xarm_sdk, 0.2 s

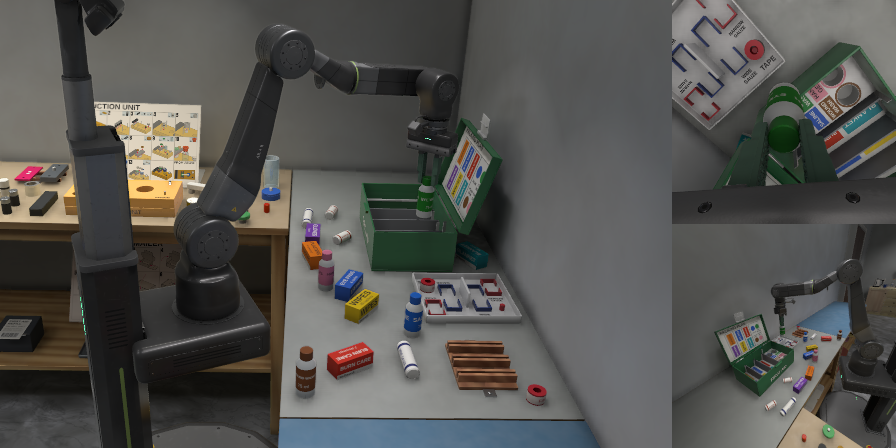R 599 -51 1072, -1 -1 -100, -52 85 0, 24. Base. Camera -279 -1318 1642, 41 81 -42, 90 -43 4
arm.set_servo_cartesian([599.3, -50.7, 1071.8, -179.8, -0.4, -148.5])
arm.set_gripper_position(183)
base.move(0.0, 0.0, 0.0)

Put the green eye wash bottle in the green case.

arm.set_servo_cartesian([646.1, -25.7, 1070.0, -179.9, -0.1, -144.0])
arm.set_gripper_position(146)
